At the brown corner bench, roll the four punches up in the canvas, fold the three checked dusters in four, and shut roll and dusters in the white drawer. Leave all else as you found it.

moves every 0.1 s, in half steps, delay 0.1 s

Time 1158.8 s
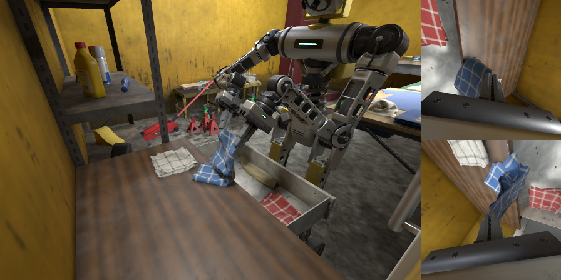C528 R510574413471561427573564525003e516551524 L519576385442577473427436475003e608577408

L500500500e513478410
Le511470409
Le508464411
Le506458417
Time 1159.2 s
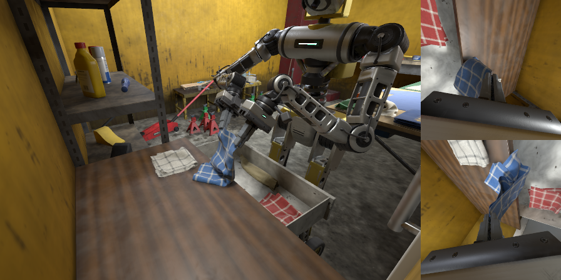C528 R510574413471561427573564525003e516551524 L519575385442577472427436476003e611573390

Le503452422
Le500446427
Le497444432
Le495440439
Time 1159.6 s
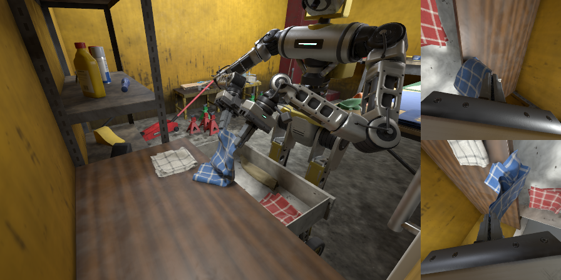C528 R510574413471561427573564525003e516551524 L519575385442577472427436475003e611559369

L500500500e494436445
Le493434451
Le489432456
Le488430462
